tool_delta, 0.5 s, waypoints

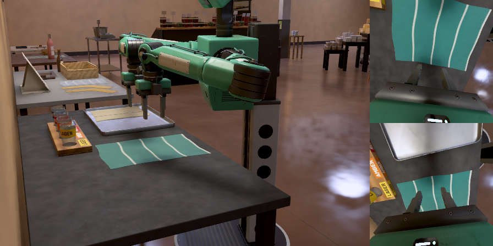R -187 318 1452, 0 100 -1, 92 0 38, 50. L -109 318 1261, -1 100 0, 92 1 38, 50. Base. Camera 1330, 0 27 96, 100 1 0

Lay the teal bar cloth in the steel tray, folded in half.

R504499500500500500500 L504499500500500500500 B496505515
